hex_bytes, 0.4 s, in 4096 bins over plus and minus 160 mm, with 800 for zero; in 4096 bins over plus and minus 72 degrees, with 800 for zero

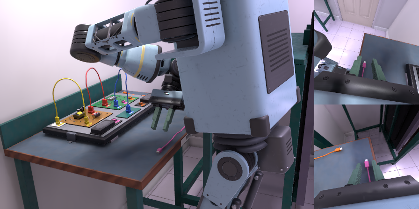R 188 463 1349, 31 70 64, 90 1 -44, 31. L -9 399 946, -31 71 -63, -89 0 45, 31. Base. Camera 1307, -1 32 95, 100 4 0

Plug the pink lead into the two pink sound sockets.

8057F984E800800800B8D800800800800800800B8D800800800
